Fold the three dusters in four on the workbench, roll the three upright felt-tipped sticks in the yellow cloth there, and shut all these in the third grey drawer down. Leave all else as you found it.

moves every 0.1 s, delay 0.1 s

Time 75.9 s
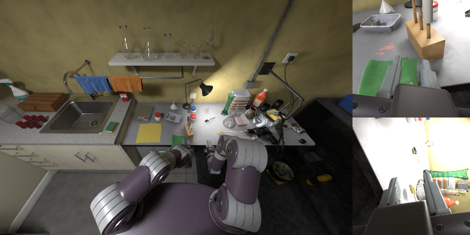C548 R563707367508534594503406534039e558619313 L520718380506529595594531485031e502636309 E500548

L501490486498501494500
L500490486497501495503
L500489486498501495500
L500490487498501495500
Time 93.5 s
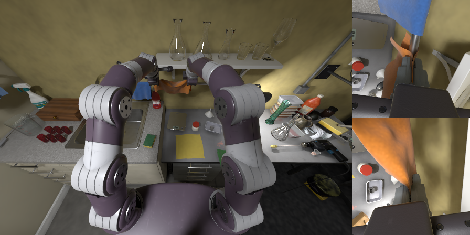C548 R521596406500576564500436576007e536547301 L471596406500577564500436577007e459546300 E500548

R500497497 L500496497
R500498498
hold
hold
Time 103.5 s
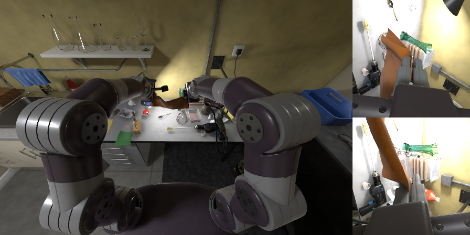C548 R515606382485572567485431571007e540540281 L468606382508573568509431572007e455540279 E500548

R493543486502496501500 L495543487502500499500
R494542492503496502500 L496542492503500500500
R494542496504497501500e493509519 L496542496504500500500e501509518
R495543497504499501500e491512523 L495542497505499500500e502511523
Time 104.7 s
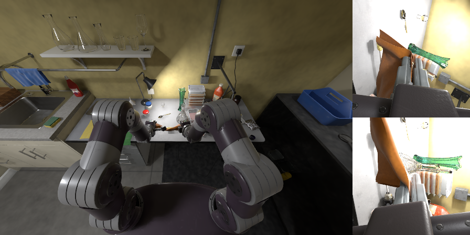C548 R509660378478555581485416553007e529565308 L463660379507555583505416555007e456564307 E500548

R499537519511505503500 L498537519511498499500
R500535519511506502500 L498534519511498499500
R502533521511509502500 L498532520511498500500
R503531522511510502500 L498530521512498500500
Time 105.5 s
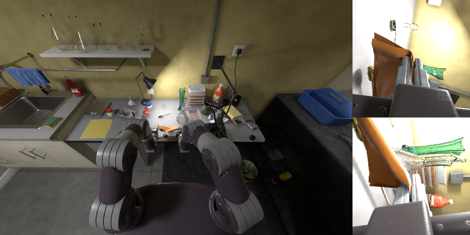C548 R510688396495526596499403526007e519607322 L461688396502526597501403526007e458606325 E500548

R501506505 L500505506503499500500
R500502501501501500500
L501500500
hold
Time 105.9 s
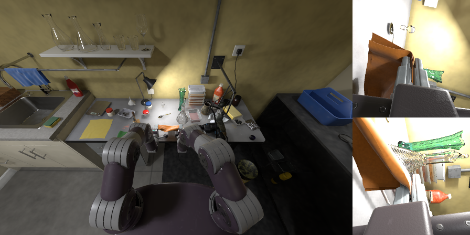C548 R510691399501521598500402521007e518614323 L460691400500521598500402521007e458613326 E500548

hold
hold
R501501500 L501501500
R501501501 L501502500
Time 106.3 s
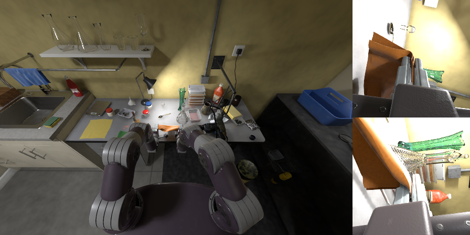C548 R510691399501521598500402521007e517614323 L460691400500521598500402521007e458613326 E500548

hold
R501501499
hold
hold
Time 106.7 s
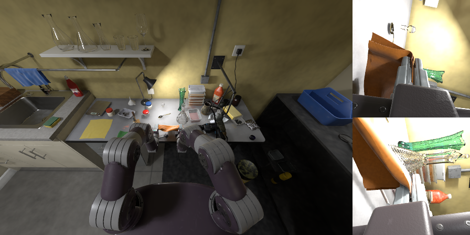C548 R511691400501521598500402521007e518615323 L461692400500521598500402521007e458613326 E500548

hold
hold
hold
R500503499 L500502499
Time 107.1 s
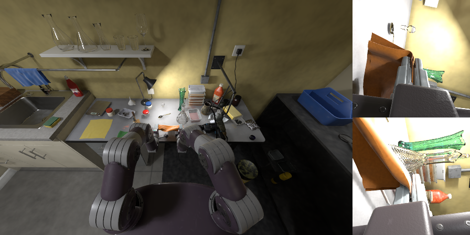C548 R511691400501521598500402521007e518615323 L461692400500521598500402521007e458613326 E500548

R501505499 L500505499
R502508498 L499508498
R502510497 L498510496
R502511496 L499511495
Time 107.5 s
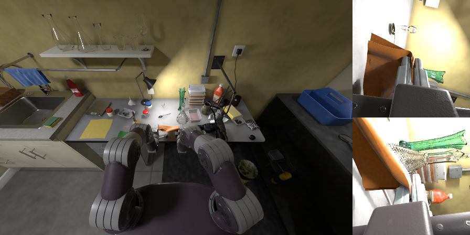C548 R511693400501521598500402521007e518616323 L460693400500521598500402521007e458615326 E500548

R501511495 L500511495
R501511494 L500511494
R501511493 L500511493501500500500
R501511492 L500511492
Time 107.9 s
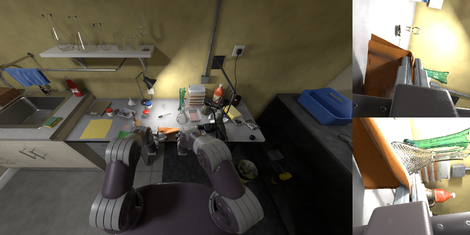C548 R511698398501521598500402521007e518621323 L460698398500521598500402521007e458619326 E500548

R501510491501500500500 L500510491
R501510490 L500510491
R500510490 L500510490501500500500
R500510490 L500510490
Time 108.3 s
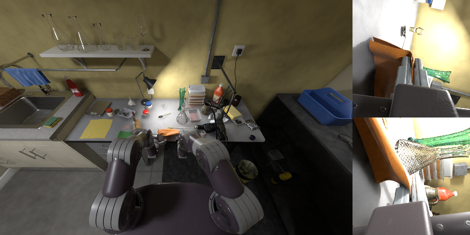C548 R512702395501520598500402520007e517625322 L459702395500520598500402520007e458624325 E500548

R500510490501500500500 L500509490
R500510490 L501510489
R501510489 L501509489501500500500
R501509489501500500500 L500510489
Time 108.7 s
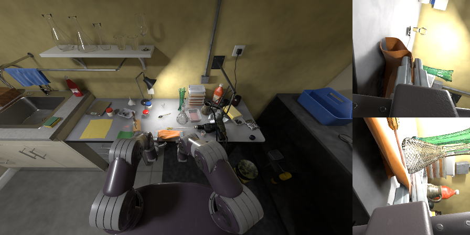C548 R511707390501519598500402519007e516629320 L460707391500520598500402520007e458628324 E500548

R500510488 L500510488501500500500
R500510487501500500500 L500510488
R500510488 L500510488501500500500
R501509490 L500509490
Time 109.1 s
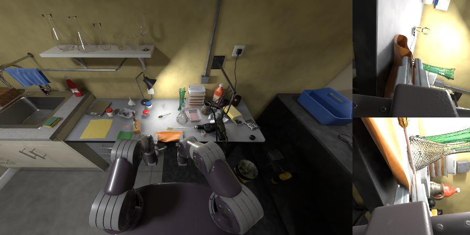C548 R511711386501518598500402518007e515633318 L459711386500519598500402519007e458632323 E500548

R501508493501500500500 L501508493501500500500
R500507498 L501506498
R500504503 L500504502
R500503505 L500503505
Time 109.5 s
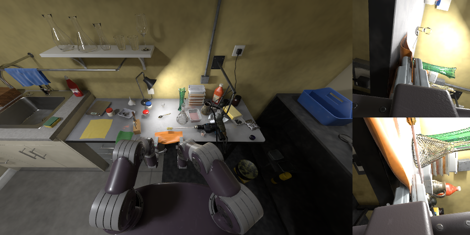C548 R511714383501517599500401517007e515637317 L459714383500517598500402517007e459636321 E500548

R500502505 L500502505
R500501503 L500501503
hold
hold
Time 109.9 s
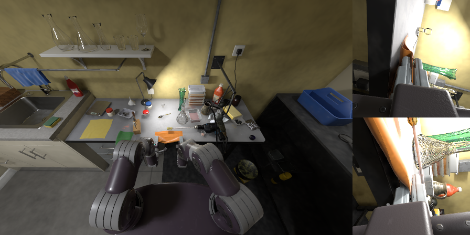C548 R511715385501517599500401517007e515638317 L459715386500517598500402517007e458637322 E500548

hold
hold
R501501499
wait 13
R500499498500500500511
R500499497
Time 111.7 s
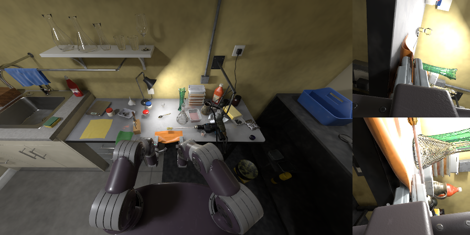C548 R511715385501517598500402517009e515638317 L459715386500517598500402517007e458637322 E500548

hold
R502500499
R507500499
R513500499
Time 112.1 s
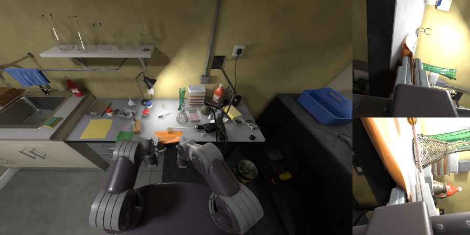C548 R512714385501517598500402517018e515637317 L459715386500517598500402517007e458637322 E500548

R516500500
R517501500
R517501499
R516500498500500500503
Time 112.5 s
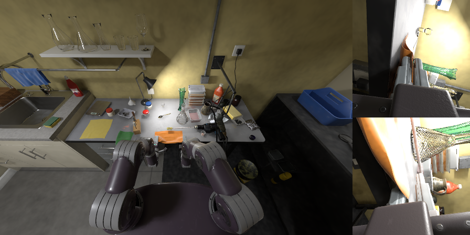C548 R519714385501518598500402518018e520637319 L459715386500517598500402517007e458637322 E500548

R511495494499499500500
R507489490498499500504
R508483484496498500500
R509478480494497500505
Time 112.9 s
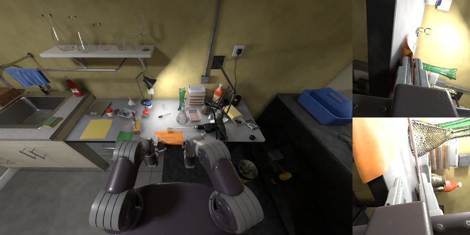C548 R523711381499520598500402520025e524633320 L459715386500517598500402517007e458637322 E500548

R509473480493497500500
R509468480493496500503
R508466482492496499500
R507465484492498499503
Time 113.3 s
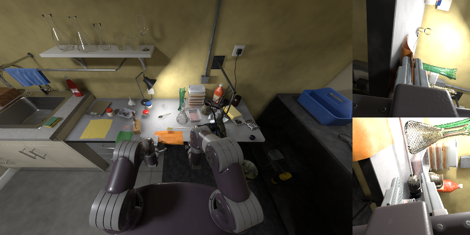C548 R527698372494532595498405531033e528615321 L459715386501517598500402517007e458637322 E500548

R506464485492498499500
R505463486492498499500
R505463486491498499500
R505462487491498499505
